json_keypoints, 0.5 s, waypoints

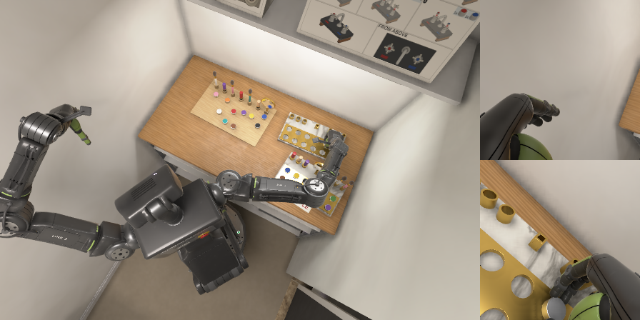R 66 -796 43, 1 0 -100, 68 -73 1, 23, tips 15 28 124, 24 66 125, 6 66 125, -11 43 55, -22 42 50. L 399 128 535, 0 0 -100, -100 0 0, 96, tips 15 12 123, 21 -106 124, 4 -106 125, -13 -107 122, -28 -104 102. Base. Camera -180 -152 1304, 28 -15 -95, -48 -88 0
{"right": {"points": [64.7, -795.4, 162.8, 50.7, -779.7, 42.7, 80.4, -811.4, 43.0], "thumb": [14.9, 27.6, 124.1], "index": [23.7, 65.7, 125.0], "middle": [6.1, 66.5, 125.1], "ring": [-10.5, 43.2, 55.4], "little": [-22.1, 42.2, 50.5]}, "left": {"points": [398.9, 128.9, 655.3, 341.0, 128.6, 535.2, 457.0, 128.2, 535.3], "thumb": [15.0, 12.0, 123.1], "index": [21.1, -105.6, 124.2], "middle": [4.0, -106.2, 125.3], "ring": [-12.5, -106.9, 121.5], "little": [-28.1, -104.4, 102.2]}, "base": [0.0, 0.0, 0.000]}

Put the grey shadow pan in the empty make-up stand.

{"right": {"points": [64.6, -795.4, 163.0, 44.7, -773.4, 42.8, 86.3, -817.8, 43.2], "thumb": [14.8, 18.4, 124.2], "index": [23.9, 74.4, 125.2], "middle": [6.2, 75.4, 125.4], "ring": [-9.5, 39.2, 59.4], "little": [-21.1, 39.2, 53.5]}, "left": {"points": [399.1, 128.7, 655.3, 341.0, 128.5, 535.3, 457.0, 128.0, 535.3]}, "base": [0.1, 0.0, 0.001]}
